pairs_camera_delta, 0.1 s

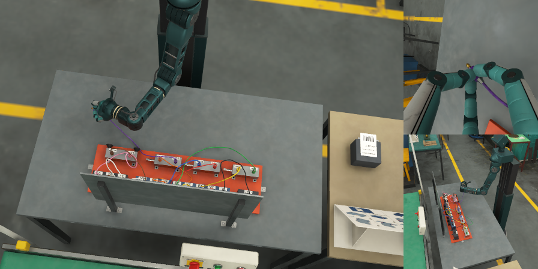R -474 -114 1992, -67 -6 74, 56 61 55, 1, tips 0 0 148, 11 7 151, -11 7 150. Base. Camera 1927, 6 -38 -92

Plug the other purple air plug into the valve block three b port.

position x=+29 y=-12 z=-46 rotation rx=-4.2 ry=+6.5 rz=-2.4 grip=+15 thumb thumb_x=+0 thumb_y=+15 thumb_z=-11 index index_x=-27 index_y=-15 index_z=-20 middle middle_x=+26 middle_y=-15 middle_z=-20
